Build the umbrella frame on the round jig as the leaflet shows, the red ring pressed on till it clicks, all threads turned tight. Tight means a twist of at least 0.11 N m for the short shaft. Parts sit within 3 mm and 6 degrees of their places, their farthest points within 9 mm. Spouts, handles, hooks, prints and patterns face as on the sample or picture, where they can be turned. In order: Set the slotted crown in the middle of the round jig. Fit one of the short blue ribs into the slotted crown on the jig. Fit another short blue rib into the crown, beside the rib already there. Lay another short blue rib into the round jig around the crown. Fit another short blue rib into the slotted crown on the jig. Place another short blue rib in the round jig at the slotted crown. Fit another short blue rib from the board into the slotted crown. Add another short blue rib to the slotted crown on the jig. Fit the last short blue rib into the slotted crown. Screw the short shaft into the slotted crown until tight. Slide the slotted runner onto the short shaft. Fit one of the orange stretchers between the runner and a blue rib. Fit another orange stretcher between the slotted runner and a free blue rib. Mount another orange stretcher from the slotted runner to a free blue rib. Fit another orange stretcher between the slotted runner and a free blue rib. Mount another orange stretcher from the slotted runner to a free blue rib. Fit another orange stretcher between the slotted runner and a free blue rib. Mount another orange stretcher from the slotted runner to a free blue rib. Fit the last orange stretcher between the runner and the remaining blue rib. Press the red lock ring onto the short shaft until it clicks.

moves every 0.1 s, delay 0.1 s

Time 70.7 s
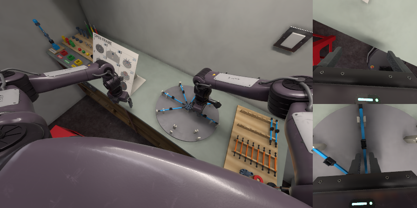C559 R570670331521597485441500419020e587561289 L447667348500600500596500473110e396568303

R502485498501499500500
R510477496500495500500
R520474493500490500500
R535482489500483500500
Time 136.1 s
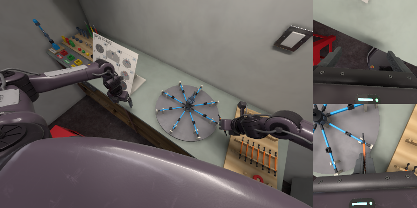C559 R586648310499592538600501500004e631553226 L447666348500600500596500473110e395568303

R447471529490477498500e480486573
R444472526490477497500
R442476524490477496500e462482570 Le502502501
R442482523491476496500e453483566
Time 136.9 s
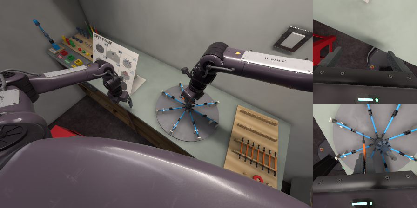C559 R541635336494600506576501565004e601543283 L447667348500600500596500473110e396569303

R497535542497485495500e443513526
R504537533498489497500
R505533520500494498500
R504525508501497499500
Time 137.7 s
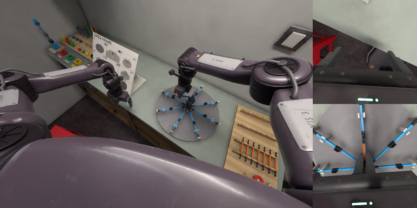C559 R539655354500600500559500581004e572552296 L447666348500600500596500473110e396569302

hold
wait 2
R502499497
hold
hold
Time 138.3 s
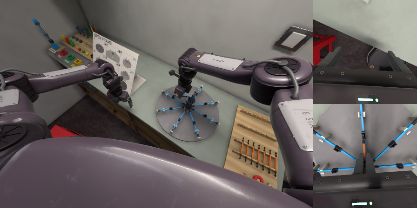C559 R539655354500600499559500580004e572553295 L447666348500600500596500473110e396569302

R501499498
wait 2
R502500498
R503502497
R503507497
R502510498
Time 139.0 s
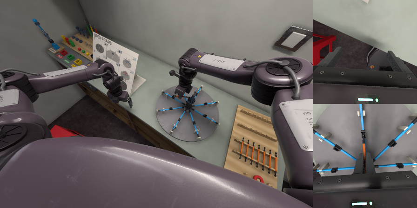C559 R540655354500600500559500580004e573553295 L447666348500600500596500473110e396569302

R501508498
R501505498500500500516
hold
hold
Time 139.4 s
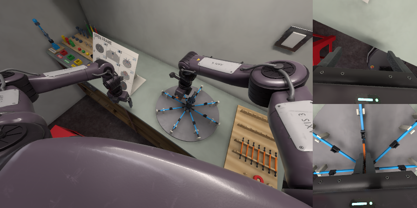C559 R540659353500600499559500580004e572555295 L447666348500600500596500473110e396569302

hold
hold
hold
hold
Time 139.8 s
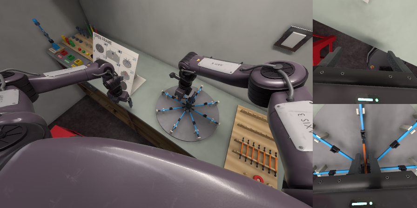C559 R540659353500600499559500580020e572555295 L447666348500600500596500473110e396569302

R500494498
R500488498
R501473496500501500500
R500459491501503501500
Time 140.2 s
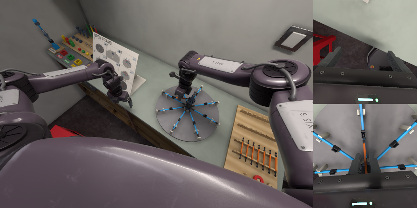C559 R540657353500600499559500580020e573554295 L447666348500600500596500473110e396569302

R500456476502507502500
R500462459503511504500
R510478450504516505500
R524496448506520506500
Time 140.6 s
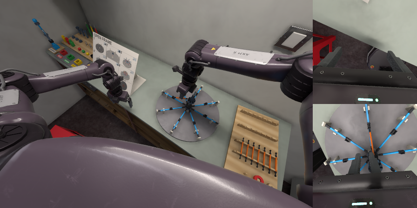C559 R540640344497600503567500574020e588544290 L447666348500600500596500473110e396569302

R538509455507522506500e562518454
R550514465507523506500e556521446
R556515471508523505500
R558515473508522504500
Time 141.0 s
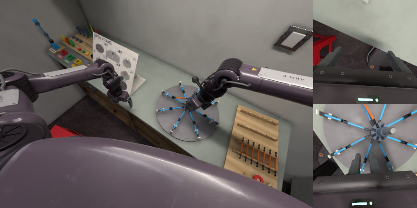C559 R554641325492598515587500548020e614549270 L447666348500600500596500473110e395569303

R558515472509522503500
R557515471509523502500
R555515468509523501500
R553515466509522501500
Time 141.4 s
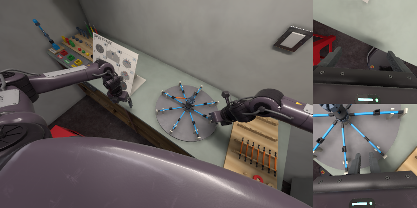C559 R579648313495595531599500516020e629553240 L447666348500600500596500473110e395569303

R551514463510522500500
R550514461510523499500
R548514461509523498500
R546514462509522497500
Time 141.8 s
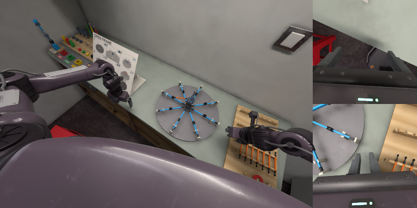C559 R602655298508590544598500481020e630552211 L447666348500600500596500473110e395569303

R538519469508518497500
R528524476506514497500
R516520486504509498500
R507511494502504499500
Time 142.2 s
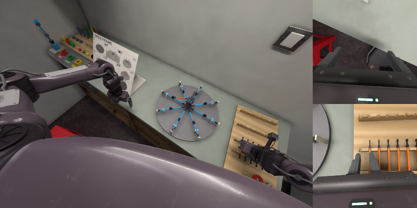C559 R619664284525584549589500455020e628550201 L447666349500600500596500473110e396569304

R501504498
hold
hold
hold
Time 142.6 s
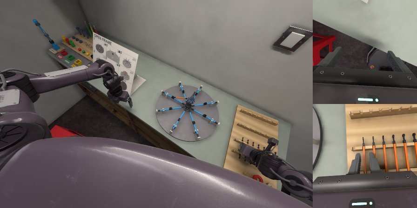C559 R621667282527583549588500452020e628551202 L447666349500600500596500473110e395569303

R500499500
hold
R499499500
R498499501
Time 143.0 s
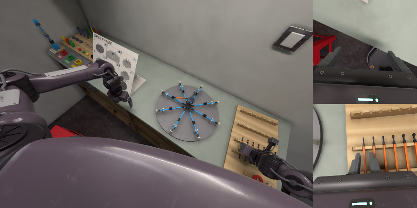C559 R621667282527583549588500452020e628551203 L447666349500600500596500473110e395569303

hold
hold
R500503499500501500500
R500507499501501500500
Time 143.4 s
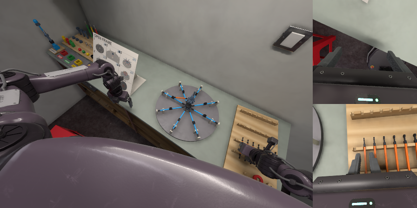C559 R620667283527583549588500452020e628551203 L447666349500600500596500473110e395569303

R500512499
R500515499
R499513499
R499506499500500500480
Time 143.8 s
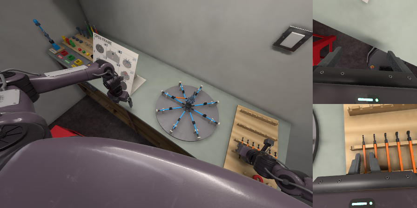C559 R620673283527583549587500451020e629554207 L447666349500600500596500473110e395569303

R500501499
hold
hold
R500500499
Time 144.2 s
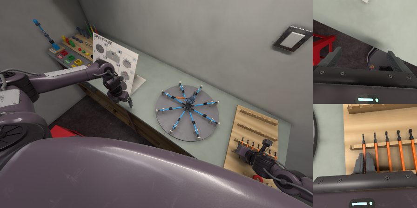C559 R620674283527583549587500451004e629555209 L447666349500600500596500473110e395569303

hold
R499499499
R499493499
R498485500
R494474505499499500500
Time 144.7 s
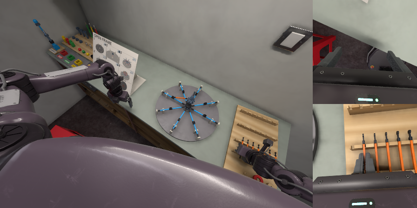C559 R620672283527583549587500451004e629554208 L447666348500600500596500473110e395569303

R488466512497497501500
R478468524495494503500
R468475535493491504500
R461478543491489504500
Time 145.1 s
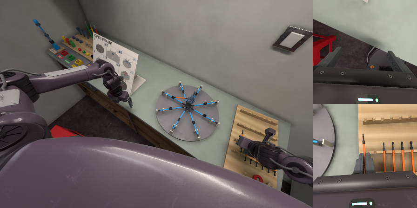C559 R613659291522586547590501457004e629551204 L447666349500600500596500473110e396569304

R459477547490489503500
R459475548490489503500
R460475547489489503500
R462475548489489502500
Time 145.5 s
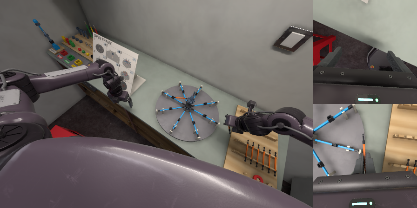C559 R596649312509592537596501473004e631555226 L447666348500600500596500473110e395569303

R463476550490489501500e479495575
R465478552490489501500
R468481553490489501500
R467488554490489501500
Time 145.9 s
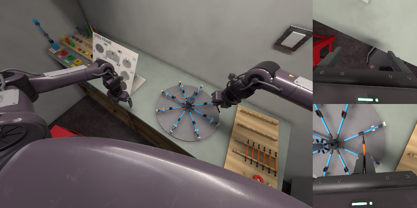C559 R580638335502597523599500489004e622554257 L447666348500600500596500473110e395569303

R466498551490489500500e442491564
R461512542491489500500e434489558
R458524534492490499500e424493549
R459532523494491499500e426508538
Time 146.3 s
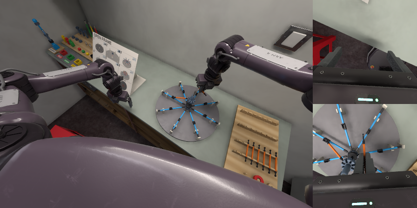C559 R564641355499600506600501506004e599550284 L447666348500600500596500473110e395569302

R463535513495493499500e432523523
R475528504497496500500
R489515500499498500500
R499505498
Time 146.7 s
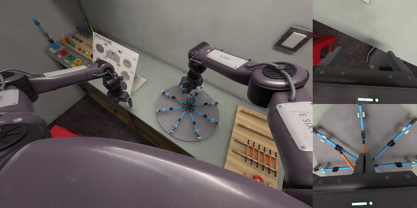C560 R551654361500600499599500514004e573556295 L447666348500600500596500473110e396569302

hold
hold
hold
hold
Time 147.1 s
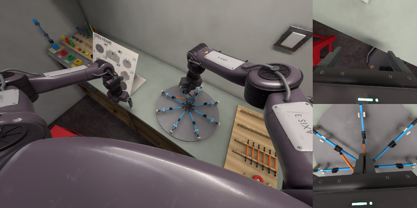C559 R550655361500600499599500515004e571557295 L447666348500600500596500473110e396569302

hold
hold
R502500496
R502500495
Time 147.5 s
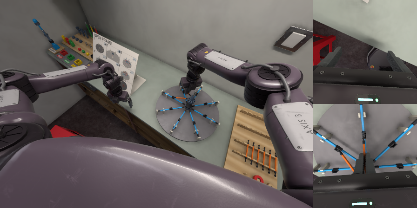C559 R551655361500600499599500515004e571557295 L447666348500600500596500473110e396569302

hold
hold
hold
R500500497
R501503497501499500500
